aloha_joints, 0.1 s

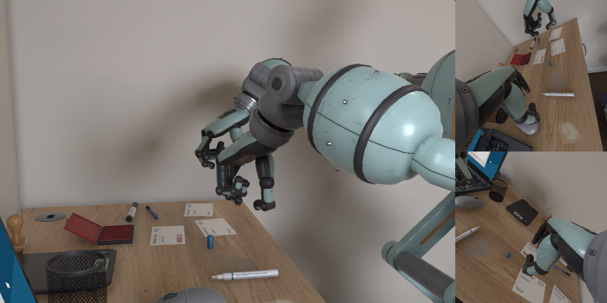R joints 93 55 -86 117 62 -72 57, 554 -194 163, 3 1 -100, 98 17 3, 16, tips 17 25 106, 17 68 108, 6 44 74, -10 40 66. L joints 72 34 -61 103 75 -74 5, 553 58 147, 0 0 -100, -55 83 0, 17, tips 17 -24 106, 17 -68 108, 6 -44 75, -10 -41 66. Torso joints 257. Camera 703 724 340, -17 -97 -15, -98 18 0
[1.258, 0.601, -1.060, 1.790, 1.305, -1.290, 0.092, 0.17, 0.017, -0.024, 0.106, 0.017, -0.068, 0.108, 0.006, -0.044, 0.075, -0.010, -0.041, 0.066, 1.616, 0.959, -1.492, 2.049, 1.086, -1.253, 0.989, 0.17, 0.017, 0.025, 0.106, 0.017, 0.068, 0.108, 0.006, 0.044, 0.074, -0.010, 0.040, 0.066, 0.257]

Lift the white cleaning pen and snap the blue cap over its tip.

[1.230, 0.529, -1.083, 1.724, 1.343, -1.257, -0.072, 0.10, 0.017, -0.027, 0.105, 0.018, -0.064, 0.106, 0.006, -0.044, 0.073, -0.010, -0.041, 0.064, 1.546, 0.920, -1.511, 1.995, 1.013, -1.178, 0.982, 0.09, 0.017, 0.028, 0.105, 0.018, 0.064, 0.106, 0.006, 0.044, 0.073, -0.010, 0.040, 0.064, 0.257]
